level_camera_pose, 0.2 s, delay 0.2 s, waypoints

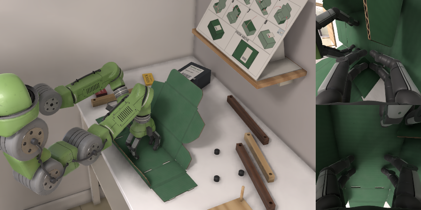R -56 1108 1217, 1 100 0, 81 -1 59, 70, tips 18 -40 147, 18 46 147, -18 40 146, -18 -41 146. L -78 1091 1323, 44 67 -59, -40 74 54, 5, tips 18 10 146, 18 -11 147, -18 -9 146, -18 10 147. Base. Camera 1125, 0 59 81, 100 0 0
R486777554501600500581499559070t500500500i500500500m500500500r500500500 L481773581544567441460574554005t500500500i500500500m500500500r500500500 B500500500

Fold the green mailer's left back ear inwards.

R485780554500600500581500559067t501497500i500494500m500503500r500500501 L481773581544567441460574554004t500500501m500499501r500501500 B500500499
